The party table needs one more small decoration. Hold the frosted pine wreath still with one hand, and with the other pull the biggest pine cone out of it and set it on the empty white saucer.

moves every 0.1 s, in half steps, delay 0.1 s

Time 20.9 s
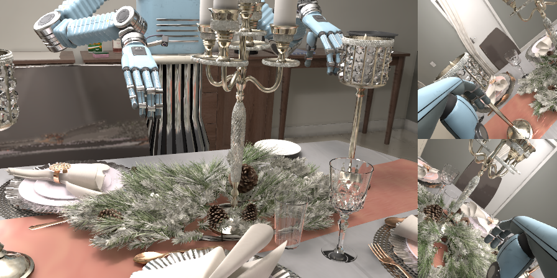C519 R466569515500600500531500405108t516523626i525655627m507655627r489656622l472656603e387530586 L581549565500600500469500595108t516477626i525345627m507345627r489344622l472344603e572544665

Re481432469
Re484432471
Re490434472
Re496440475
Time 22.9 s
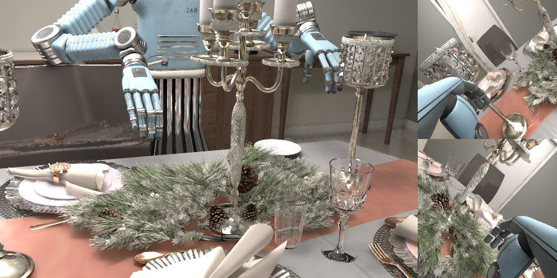C519 R466582514500600500531500405108t516523626i525655627m506655627r489656622l472656603e386543585 L581563566500600500469500595108t516477626i525345627m507345627r489344622l472344603e576554668

hold
R501500503
hold
hold
Re493472484
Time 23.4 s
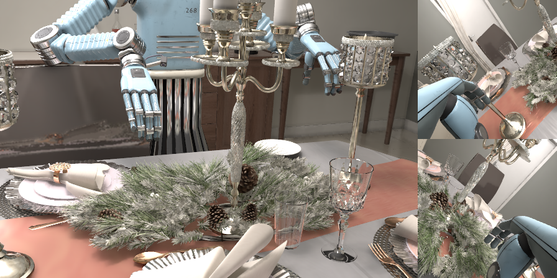C519 R465582514500600500531500405108t516523626i525655627m506655627r489656622l472656603e386543585 L581563565500600500469500595108t516477626i525345627m507345627r489344622l472344603e576554667

R502500501e486446472 L499500502
Re487436470
Re490434472
Re495436472
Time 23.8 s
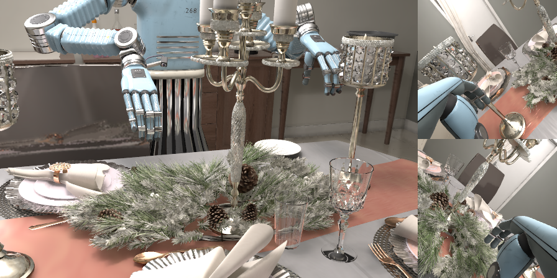C519 R465582514499600499531500405108t516523626i525655627m506655627r489656622l472656603e383530579 L581563566500600500469500595108t516477626i525345627m507345627r489344622l472344603e576554667

Re498438474
Re502438476
Re508442477
R497500501e506458485
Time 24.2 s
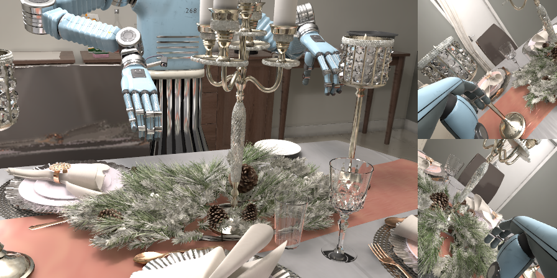C519 R465582514500600499531500405108t516523626i525655627m506655627r489656622l472656603e383520575 L581563566500600500469500595108t516477626i525345627m507345627r489344622l472344603e576554667

Re504478493
hold
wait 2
Rt507504501i500504499m500501500
Rt536527500i501518492m500513499r500505499
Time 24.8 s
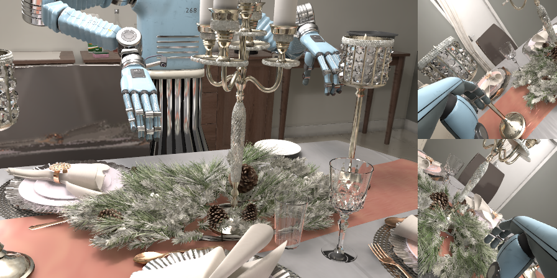C519 R465583514500600500531500405108t516523626i525655627m506655627r489656622l472656603e384514573 L581563566500600500469500595108t516477626i525345627m507345627r489344622l472344603e576554668

Rt559558483i503532480m499537490r498520493l496505495
Rt552581457i503538469m498544482r495531485l491510489
Rt512585439i503529470m498543468r493538472l486517478
Rt485559453r495525479l487516477
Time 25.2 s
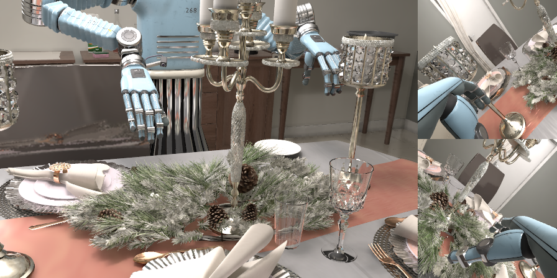C519 R465583514500600500531500405087t584594598i528695601m505699613r485684611l466661598e384514573 L581563566500600500469500595108t516477626i525345627m507345627r489344622l472344603e576554668

Rt475531476i501505492m500512485r497513486l492511483
Rt484511493i500501497m500504494r499505493
Rt491505497r499504494l498504493 Lt501499500i500501500m500501500r500501500l500501501
Rt498501499l499502495 Lt499491502i500504500m500506500r500508502l497497497
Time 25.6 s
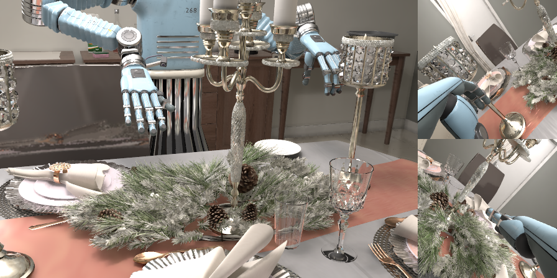C519 R465583514500600500531500405055t560639562i529704588m505718592r481704591l457673582e384514573 L581563566500600500469500595108t516477626i525345627m507345627r489344622l472344603e576554668

Rt499501499l499502496 Lt498491502r500512504l494497498
Rt499501500l499501497 Lt498491502i500504500r499513504l492498499
Rl500500499 Lt499493501r497513503l496510508
Rt499500500 Lt500494501r495513502l496511508
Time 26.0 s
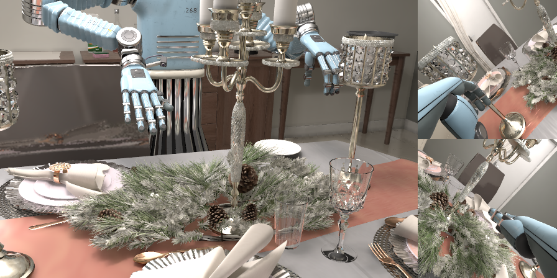C519 R465583514500600500531500405055t559640561i529704587m505718591r480706588l455676577e384514573 L581563566500600500469500595102t515468628i525349627m506350627r488356626l466343603e576554668

Rt499500500 Lt501494501r496513502l497511508
Lt501494501r498513501l498512507
Lt501494501r500513500l498512506
Lt501494500r501512500l499512506
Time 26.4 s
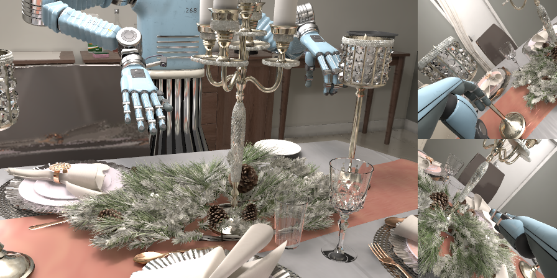C519 R465583514500600500531500405054t557640561i529704587m505718591r480706588l456675577e384514573 L581563566500600500469500595094t515461630i525351627m506351627r483373629l462358613e576554668

Lt500497499r501512499l500512505
Lt500497499r501512499l502512504
Lt500496499r502512498l503511504
Lt501496499r502511498l504511503
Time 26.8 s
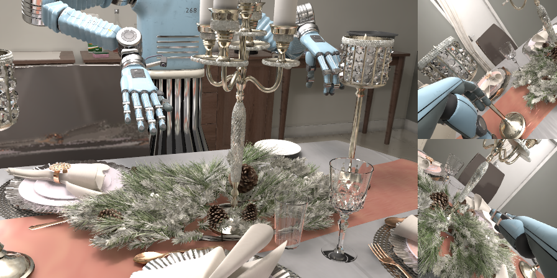C519 R465583514500600500531500405054t557640561i529704587m505718591r480706588l456675577e384514573 L581563566500600500469500595088t516455629i525351627m506351627r485391627l462377621e576554668

R501498494500498500500 L487504486499498502500r502511497l504511502
R503496481502496501500 L468512466498498504500t500499499r501511497l505511502
R507496472502494501500 L452516446495496504500r501511496l505511501
R508496465502490501500 L440518430495494504500r501510496l505511501
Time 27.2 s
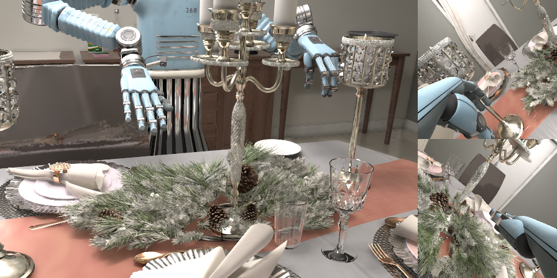C519 R466582511499600501533501406054t557640561i529704587m505718591r480706588l456675577e385513572 L576565561498600499468501595085t516452628i525351627m506351627r487406624l468391624e573557661

R508498465502488501500 L435518423494492506500r501510495l504511500
R505502466500490500500 L435518419494492506500r501510495l504511499
R506508469500490500500 L437516415494494506500r501509494l504511499
R505514471502490501500 L440514414493494508500r501509494l504511498
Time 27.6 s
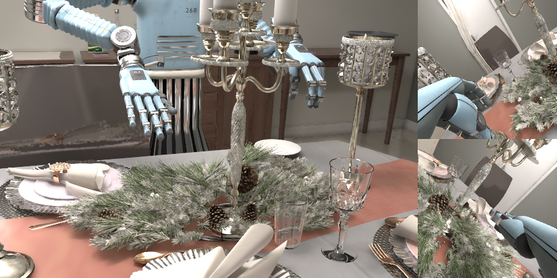C519 R467582504498600502541502409054t557640561i529704587m505718591r480706588l456675577e388512570 L562569543494600495462502593085t516452628i525351627m506351627r488419617l474406624e563561643

R504518472502490501500 L442516415492492507500r501509494l504511498
R505520475502490501500 L443516414492492507500r500508494l504511497
R504528477502488501500 L443516414493494508500r501508493l504510497
R503532479502488501500 L443518414494494506500r501507493l504510496
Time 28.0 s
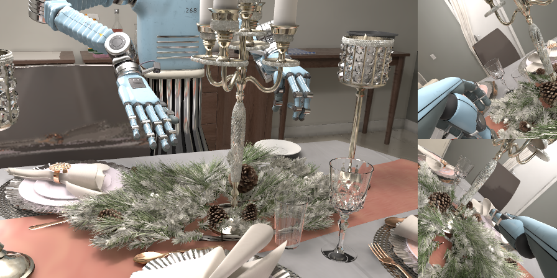C519 R468586498497600503547504412054t557640561i529704587m505718591r480706588l456675577e391512568 L550572526489599491458504591085t516452628i525351627m506351627r489429610l478418622e554561632

R503536479502490501500 L444522414493492505500r502507493l504510496
R503538481500490500500e527506488 L444524414492492507500r501506492l504510495e446478441
R502540483501490498500e529506489 L448526421493492508500r501506492l504509495e466466442
R502538485502490501500 L455524432494494506500r500506492l505509494e481458448
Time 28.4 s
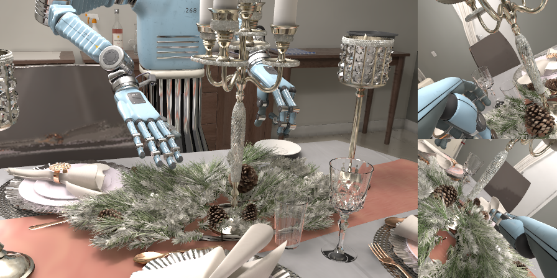C519 R469594494496600505555506417054t557640561i529704587m505718591r480706588l456675577e397514566 L537577506485598487453505588085t516452628i525351627m506351627r491438601l481432617e542557617

R501530489502494501500 L465520447495494504500r500505492l505507494e481464460
R502520492500496500500 L477516462495496504500r500505492l504505495
R500512496 L488510480496498503500r501504492l503503496
R501504498 L497504494r501504492l503502496
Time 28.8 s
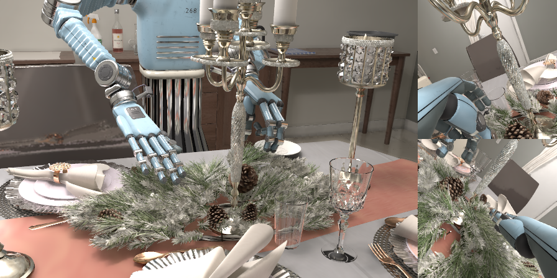C519 R469601491496600506560507420054t557640561i529704587m505718591r480706588l456675577e402515564 L528582493482597483450505586085t516452628i525351627m506351627r491445591l484442610e537549607

Lr500504492l503502496
Lr500503492l503501496
L502500501r500503492l503501496
Lr500501493l503501496
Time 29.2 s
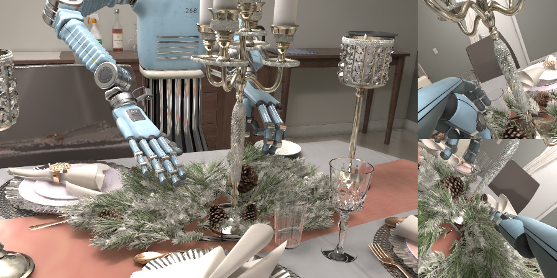C519 R469602491496600506560507420054t557640561i529704587m505718591r480706588l456675577e403516564 L528582492482597482449506586085t516452628i525351627m506351627r492449580l484447604e536549607

Lr500500495l503501496
L502498501r500499496l503501496
Lr499498496l504500496
Lr499498497l504500496
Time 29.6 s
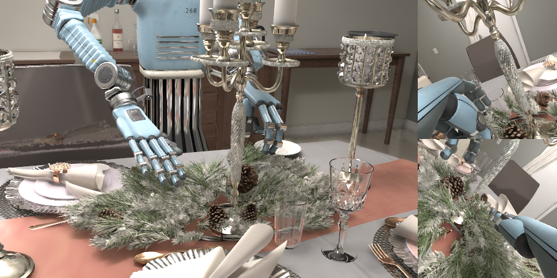C519 R469602491496600506560507420054t557640561i529704587m505718591r480706588l456675577e403516564 L528582492482597482449506586085t516452628i525351627m506351627r492449573l484449600e536549607

Lr499498497l503500496
Lr500498497l503501496
R500502500 Lr500498497l503501496
R500508500 Lr499498497l503501496
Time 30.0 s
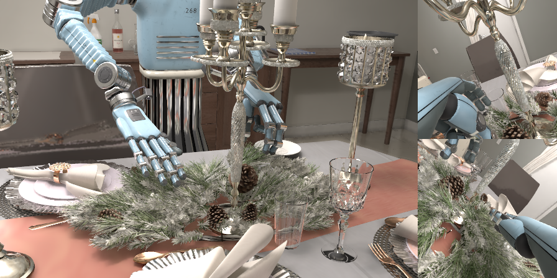C519 R469602491496600506560507420054t557640561i529704587m505718591r480706588l456675577e403516564 L528582492482597482449506586085t516452628i525351627m506351627r492446567l485450594e536549607

R499514502 Lr499498497l503500496
R499512502 Lr499498497l503500496
R500510500 Lr499498498l503500496
R502508501 Ll503500496
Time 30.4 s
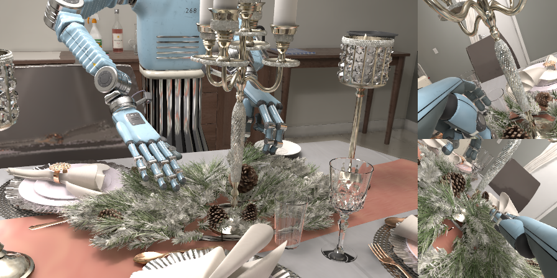C519 R469605491496600505560507420054t557640561i529704587m505718591r480706588l456675577e404518564 L528582492482597482449506586085t516452628i525351627m506351627r491443563l485451590e536549607

R502506501 Ll502500496
R500506500m500499501 Ll502500496
R499506502 Ll502500496
Rm501499502 Ll503500496
